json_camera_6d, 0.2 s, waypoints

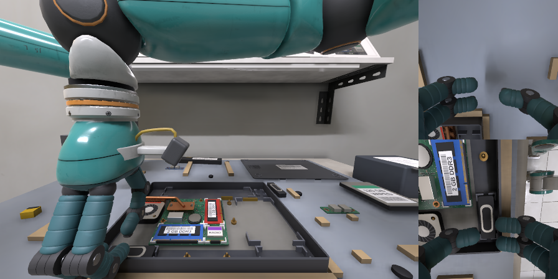R -105 126 165, 0 99 14, 0 14 -99, 16, tips 0 -18 130, 12 16 131, -12 16 130. L -213 77 348, 0 99 13, 8 -13 99, 22, tips 0 20 130, 12 -19 131, -12 -19 131. Base. Head 0 8. Camera 978, 0 -99 -14
{"right": {"position": [-0.105, 0.126, 0.165], "rotation": [1.000, 0.002, -0.003, -0.004, 0.138, -0.990], "gripper": 0.016, "thumb": [0.000, -0.018, 0.130], "index": [0.012, 0.016, 0.131], "middle": [-0.012, 0.016, 0.130]}, "left": {"position": [-0.213, 0.077, 0.348], "rotation": [-0.997, -0.008, 0.078, 0.079, -0.132, 0.988], "gripper": 0.022, "thumb": [0.000, 0.020, 0.130], "index": [0.012, -0.019, 0.131], "middle": [-0.012, -0.019, 0.131]}, "base": [0.000, 0.000, 0.000], "head": [-0.002, 0.138]}

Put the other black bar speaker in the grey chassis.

{"right": {"position": [-0.105, 0.126, 0.165], "rotation": [1.000, 0.002, -0.003, -0.004, 0.138, -0.990], "gripper": 0.021, "thumb": [0.000, -0.020, 0.130], "index": [0.012, 0.017, 0.131], "middle": [-0.012, 0.017, 0.130]}, "left": {"position": [-0.213, 0.077, 0.348], "rotation": [-0.997, -0.008, 0.078, 0.079, -0.132, 0.988], "gripper": 0.022, "thumb": [0.000, 0.021, 0.130], "index": [0.012, -0.019, 0.131], "middle": [-0.012, -0.019, 0.131]}, "base": [0.000, 0.000, 0.000], "head": [-0.001, 0.139]}
